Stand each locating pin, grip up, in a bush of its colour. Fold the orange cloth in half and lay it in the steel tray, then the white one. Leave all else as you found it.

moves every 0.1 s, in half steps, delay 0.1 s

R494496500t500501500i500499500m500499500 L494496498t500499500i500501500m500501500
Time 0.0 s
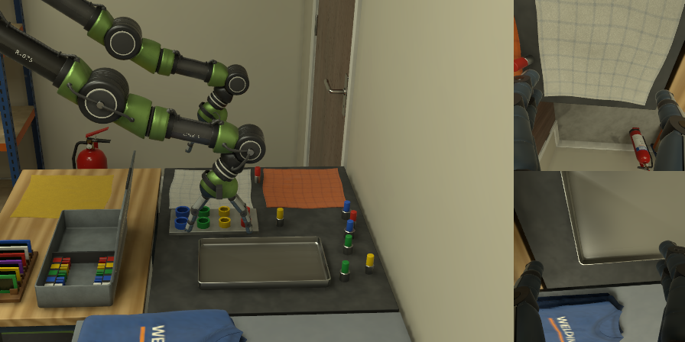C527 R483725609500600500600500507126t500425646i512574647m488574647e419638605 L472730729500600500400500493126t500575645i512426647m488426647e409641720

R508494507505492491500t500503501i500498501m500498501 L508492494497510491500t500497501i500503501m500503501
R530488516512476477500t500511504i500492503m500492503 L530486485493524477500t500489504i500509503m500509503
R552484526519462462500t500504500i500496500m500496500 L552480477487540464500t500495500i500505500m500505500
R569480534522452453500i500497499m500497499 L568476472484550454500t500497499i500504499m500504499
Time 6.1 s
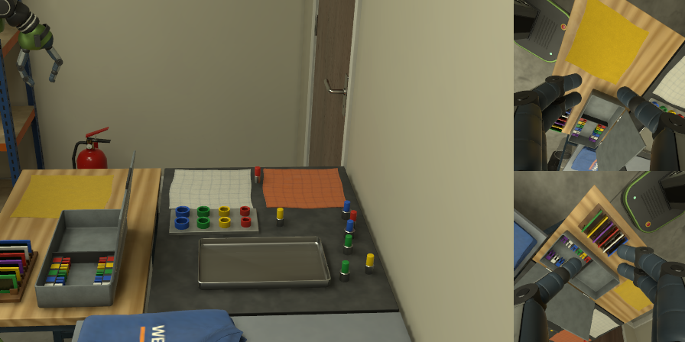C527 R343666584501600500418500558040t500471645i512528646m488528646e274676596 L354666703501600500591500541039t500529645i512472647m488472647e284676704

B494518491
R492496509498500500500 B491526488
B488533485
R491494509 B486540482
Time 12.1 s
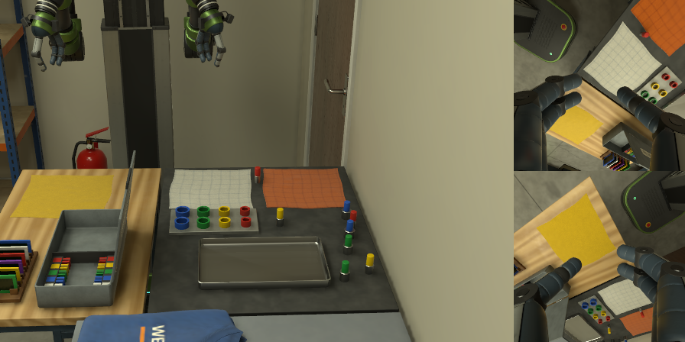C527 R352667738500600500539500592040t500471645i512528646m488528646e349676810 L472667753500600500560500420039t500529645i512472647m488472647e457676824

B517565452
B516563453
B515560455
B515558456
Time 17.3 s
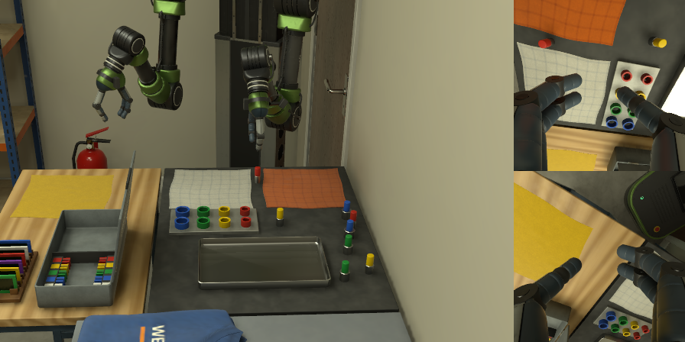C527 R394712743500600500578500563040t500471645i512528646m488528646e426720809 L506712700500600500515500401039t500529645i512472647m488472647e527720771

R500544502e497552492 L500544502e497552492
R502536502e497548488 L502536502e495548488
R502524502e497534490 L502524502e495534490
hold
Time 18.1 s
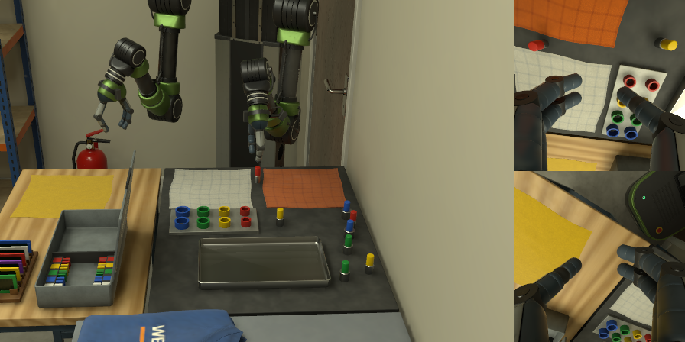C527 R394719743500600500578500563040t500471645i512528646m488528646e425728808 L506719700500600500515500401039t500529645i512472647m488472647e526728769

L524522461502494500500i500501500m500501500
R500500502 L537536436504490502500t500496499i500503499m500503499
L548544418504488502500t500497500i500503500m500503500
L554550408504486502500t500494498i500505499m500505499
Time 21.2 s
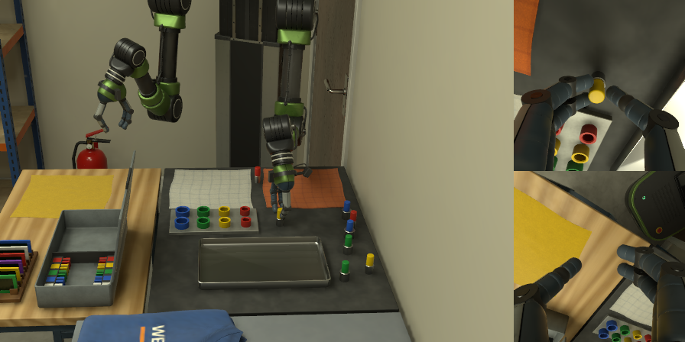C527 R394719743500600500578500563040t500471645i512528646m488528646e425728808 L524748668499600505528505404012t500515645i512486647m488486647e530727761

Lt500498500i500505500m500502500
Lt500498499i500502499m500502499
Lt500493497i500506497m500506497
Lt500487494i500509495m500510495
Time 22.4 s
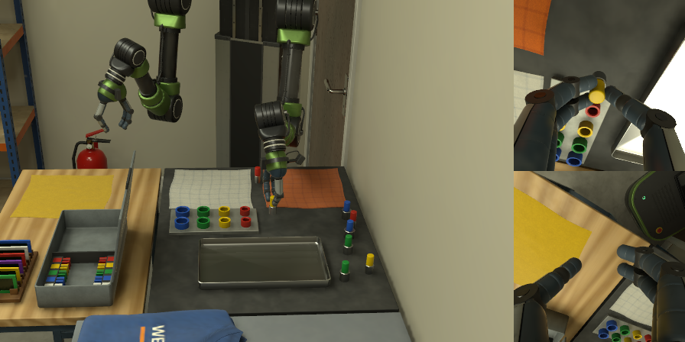C527 R394719743500600500578500563040t500471645i512528646m488528646e425728808 L516737667499600504528505404007t500513645i512489646m488488646e528725755

L381492483t500487494i500510496m500512495
L384496484502498502500
L388500484
L406506488500498502500
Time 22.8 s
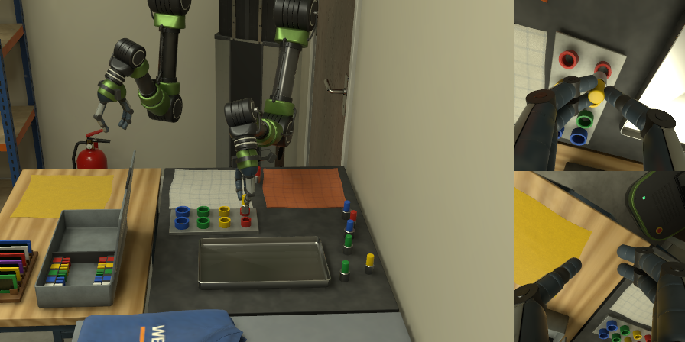C527 R394719743500600500578500563040t500471645i512528646m488528646e425728808 L494735664498600505529506405006t500512644i512489646m488488646e518720748

L433518491
L459520496
L482514500
hold
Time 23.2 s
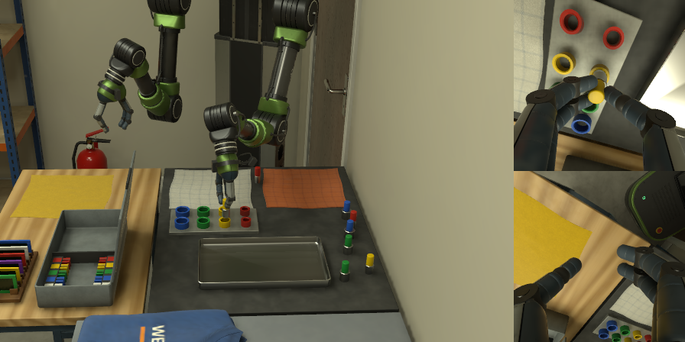C527 R394719743500600500578500563040t500471645i512528646m488528646e425728808 L485738662498600505530506405006t500512644i512489646m488488646e515719746

hold
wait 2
L502500502
L502504500500498498500
L502510500
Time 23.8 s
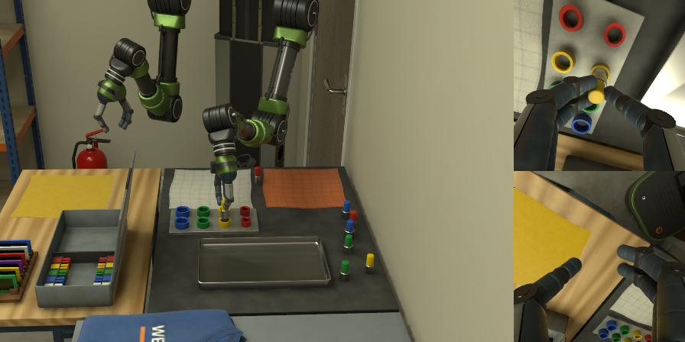C527 R394719743500600500578500563040t500471645i512528646m488528646e425728808 L485739662498600505530505405006t500512644i512489646m488488646e515719747

L502512500
L502512502
L502512502
L500512502
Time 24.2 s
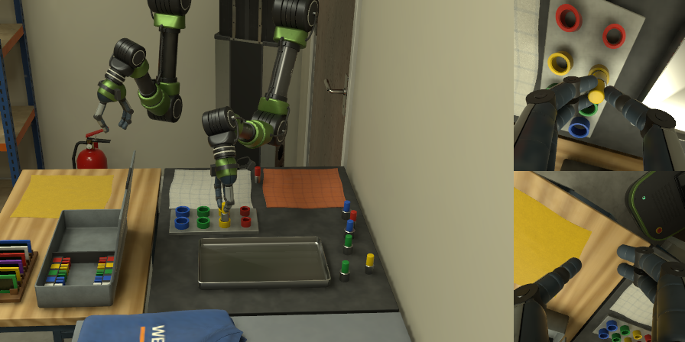C527 R394719743500600500578500563040t500471645i512528646m488528646e425728808 L485741662499600505531505405006t500512644i512489646m488488646e515719747

L500512502
L500512502
L502512502
L502512502
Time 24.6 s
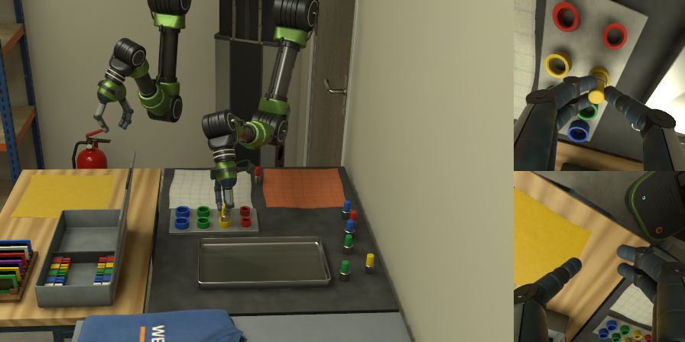C527 R394719743500600500578500563040t500471645i512528646m488528646e425728808 L485743662499600505531505405006t500512644i512489646m488488646e515720748

L502512502
L500508502
hold
hold
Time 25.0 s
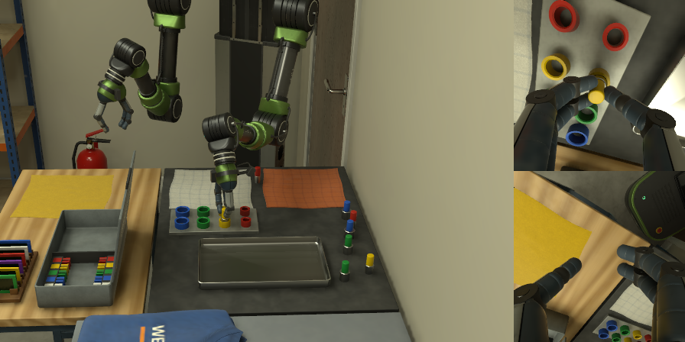C527 R394719743500600500578500563040t500471645i512528646m488528646e425728808 L485745662499600505531505405006t500512644i512490646m488488646e515720748

hold
Lt500494498i500505498m500506498
Lt500499500i500500501m500501500
Lt500501500i500498500m500498500
Lt500503500i500497500m500497500
Lt500504500i500496500m500496500
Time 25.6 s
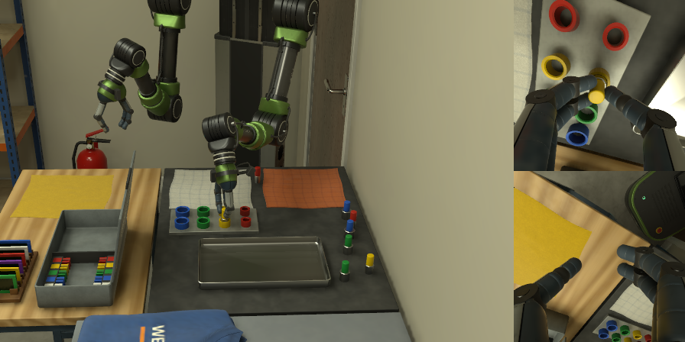C527 R394719743500600500578500563040t500471645i512528646m488528646e425728808 L485745662499600505531505405010t500514645i512488647m488486647e515720748

Lt500508500i500491500m500492500
Li500491500m500492500
Lt500505501m500495500
Li500497500
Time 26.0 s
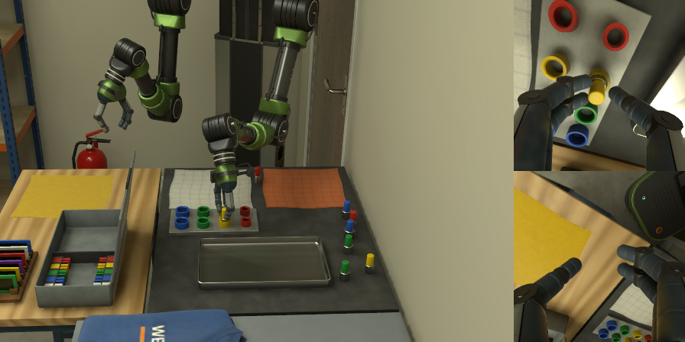C527 R394719743500600500578500563040t500471645i512528646m488528646e425728808 L485746662499600505531505405025t500521645i512480646m488479647e515720749

hold
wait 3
L500496502
L502492502
L502486502
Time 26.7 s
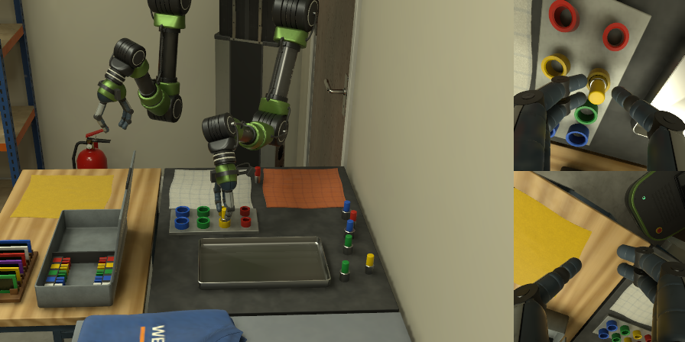C527 R394719743500600500578500563040t500471645i512528646m488528646e425728808 L485745662499600505531505405027t500523646i512478646m488478647e515720749

L506472499t500502500i500498500m500498500
L512454497
L537448490500498500500t500502500
L574462478500494500500
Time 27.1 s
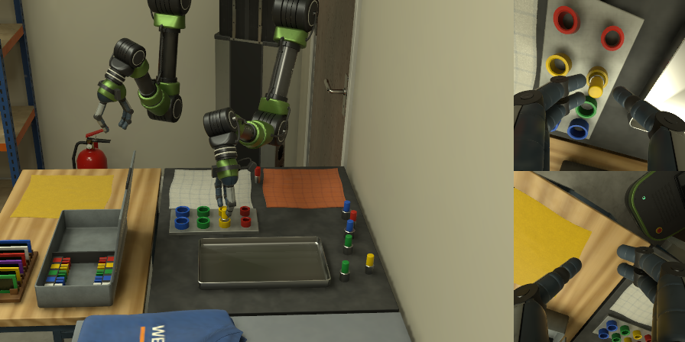C527 R394719743500600500578500563040t500471645i512528646m488528646e425728808 L487739661499600505531505405031t500524646i512477646m488476647e515719746

L607480468500490500500
L625492462500490500500
L630498460500490500500
L630498460500490500500
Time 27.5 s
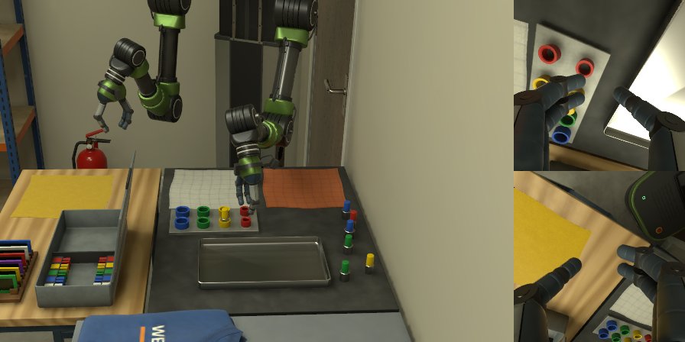C527 R394719743500600500578500563040t500471645i512528646m488528646e425728808 L503737656498600505536505407031t500525646i512476646m488476647e520719744

L630498460500490500500
L631498462498490500500
L631500462498490500500
L631500462498488500500
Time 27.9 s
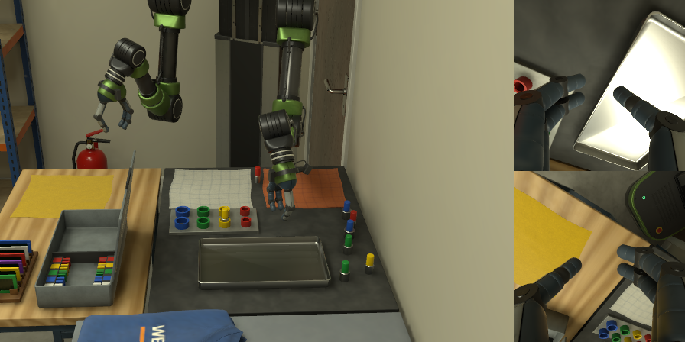C527 R394719743500600500578500563040t500471645i512528646m488528646e425728808 L528737648497600505542506409031t500525646i512476646m488476647e530717739

L628498460500488498500
L629498462500490498500
L627500462500490498500
L625504462498492500500
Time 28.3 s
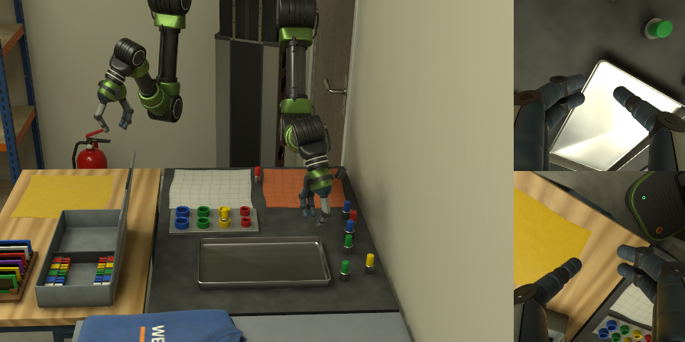C527 R394719743500600500578500563040t500471645i512528646m488528646e425728808 L548737641497600505547506412031t500525646i512476646m488476647e536714734

L611510468498494500500
L590514474
L559514484
L531508493
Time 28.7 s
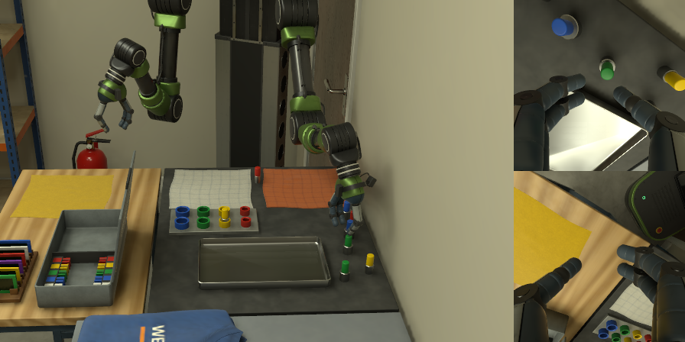C527 R394719743500600500578500563040t500471645i512528646m488528646e425728808 L567739635497600505550506413031t500525646i512476646m488476647e545710729

L510502499
hold
hold
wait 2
L500514504500498500500t500498500i500501500m500502500
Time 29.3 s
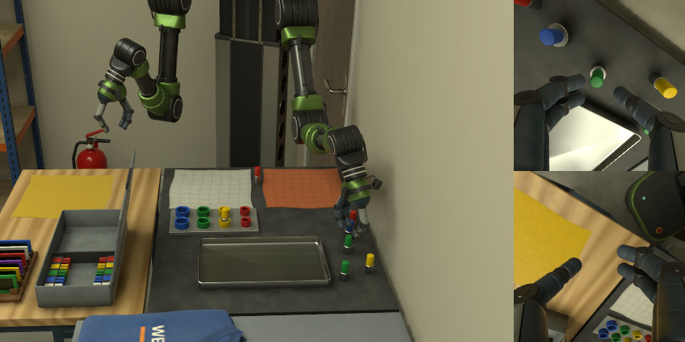C527 R394719743500600500578500563040t500471645i512528646m488528646e425728808 L568740635497600504550505413031t500525646i512476646m488476647e546709729

L501528506t500494498i500504499m500505499
L501540506t500494500i500505500m500505500
L501538506t500495500m500505500
L500526504500500498500t500497501i500504501m500504501
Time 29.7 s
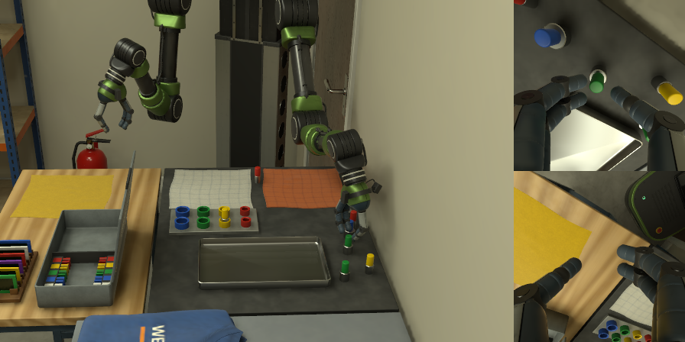C527 R394719743500600500578500563040t500471645i512528646m488528646e425728808 L569745635497600505550506414023t500520645i512480646m488480646e545711730

L500512504t500496500i500504500m500505500
Lt500495500i500505500m500505500
Lt500495500i500505500m500506500
Lt500495500i500505500m500506500
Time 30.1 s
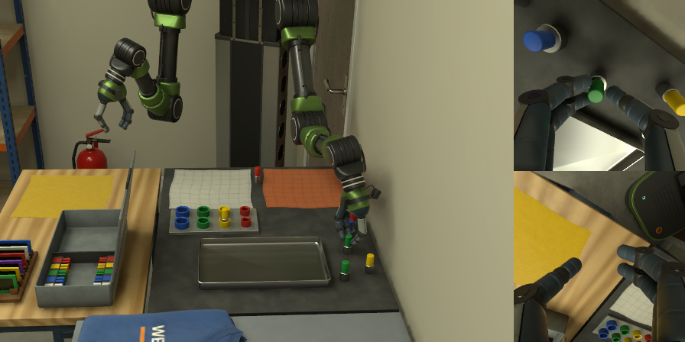C527 R394719743500600500578500563040t500471645i512528646m488528646e425728808 L569748635498600505550505414015t500516645i512484647m488484647e545711731

Lt500499500i500505500m500501500
Lt500501500i500505500m500500499
L500500502t500496498i500502499m500505498
Lt500490496i500505498m500510497
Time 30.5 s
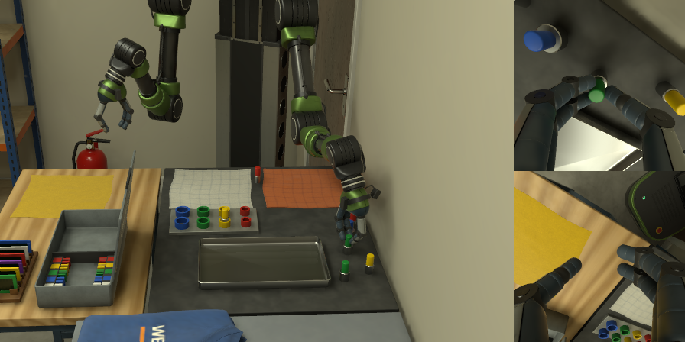C527 R394719743500600500578500563040t500471645i512528646m488528646e425728808 L569748635498600505550505414010t500515646i512488647m488486647e545711731

Lt500487495i500506497m500511497
L496484502i500507497m500511496
L492460503
L470442501t500490496
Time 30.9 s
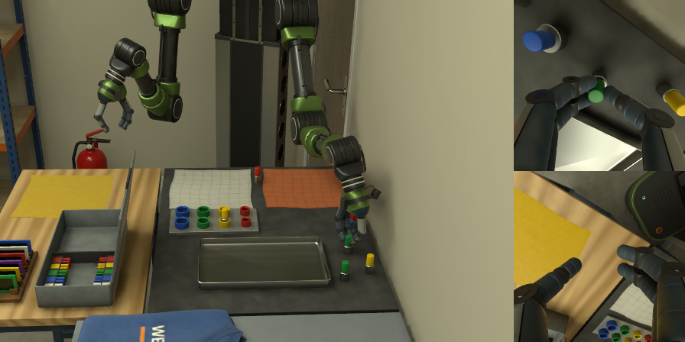C527 R394719743500600500578500563040t500471645i512528646m488528646e425728808 L569747636498600505550505414007t500512645i512489647m488487647e545711730

L434440503500500500500
L400454505502500502500t500489496i500507497m500511496
L380472505504500502500t500488495i500509496m500513495
L372486506t500486494i500510496m500514495
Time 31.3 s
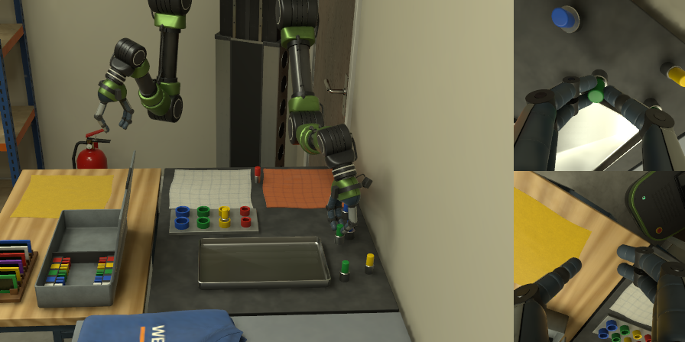C527 R394719743500600500578500563040t500471645i512528646m488528646e425728808 L557738636497600505550506414007t500512645i512489646m488487647e540710729

L368492510m500514494
L369494516502502502500
L369494520
L370494524
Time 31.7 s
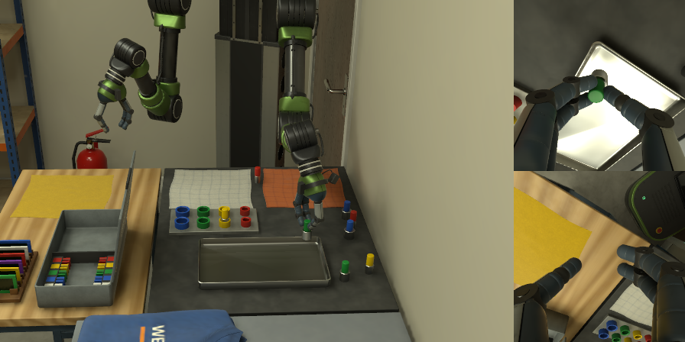C527 R394719743500600500578500563040t500471645i512528646m488528646e425728808 L538737637497600506550507414006t500512645i512489646m488487647e533711730

L370494528502500500500
L373494534
L373494538
L376494542500498500500
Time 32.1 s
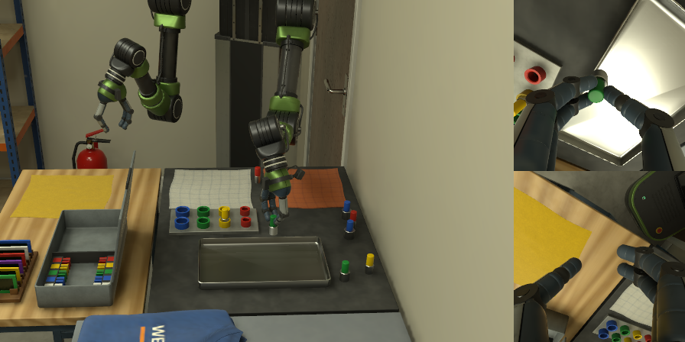C527 R394719743500600500578500563040t500471645i512528646m488528646e425728808 L515737641497600507550508414006t500512645i512489646m488487647e523712731

L376494548
L379494551498498500500
L379494555
L384494559496498500500
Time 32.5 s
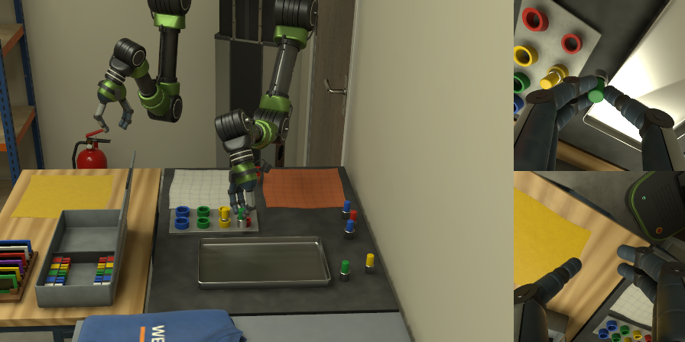C527 R394719743500600500578500563040t500471645i512528646m488528646e425728808 L492736650497600507551507414006t500512645i512489646m488487647e513712736

L388494558
L405502553496498500500
L430514540
L459520527
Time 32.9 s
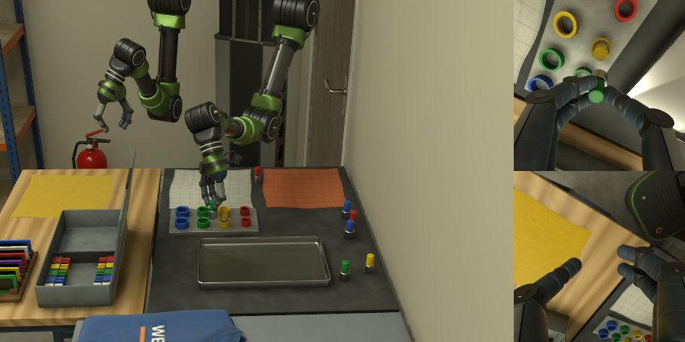C527 R394719743500600500578500563040t500471645i512528646m488528646e425728808 L473736659497600504552505415006t500512645i512489646m488487647e506713741

hold
hold
L500500502
hold
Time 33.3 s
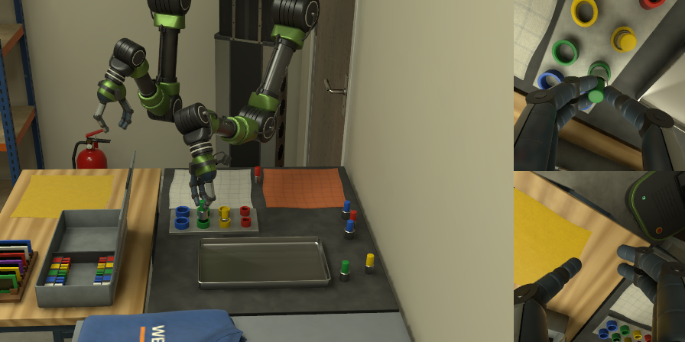C527 R394719743500600500578500563040t500471645i512528646m488528646e425728808 L470738661497600504552505415006t500512645i512489646m488487647e505714742

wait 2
L502502502
L502506504
L502510504502500500500
L502512502
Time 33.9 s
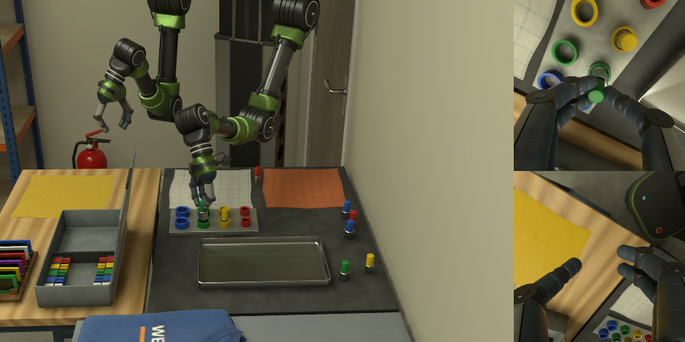C527 R394719743500600500578500563040t500471645i512528646m488528646e425728808 L470739661497600504552505415006t500512645i512489646m488487647e506714742

L502512502
L500510502
L500510502
L500510502
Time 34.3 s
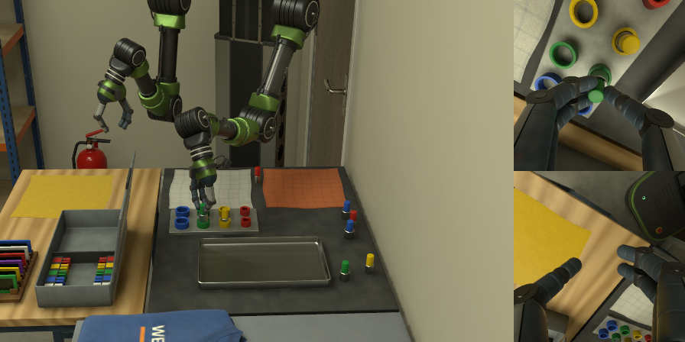C527 R394719743500600500578500563040t500471645i512528646m488528646e425728808 L470742661497600505552506415006t500512645i512489646m488487647e506714742

L502512502
L502512502
L502512502
L500510502
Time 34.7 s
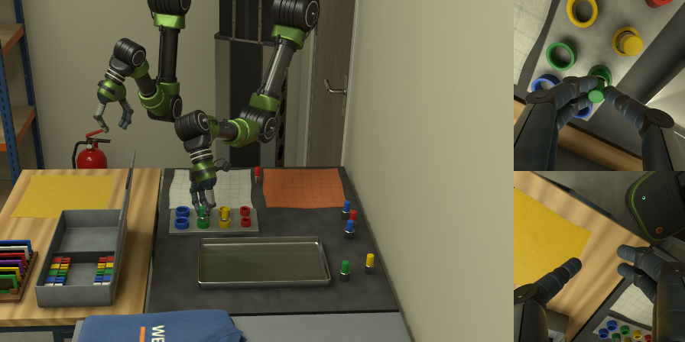C527 R394719743500600500578500563040t500471645i512528646m488528646e425728808 L470744661497600505552506415006t500512645i512489646m488487647e506715743

L500506502
hold
hold
Lt500493497i500505498m500507498
Lt500499500i500500501m500500501
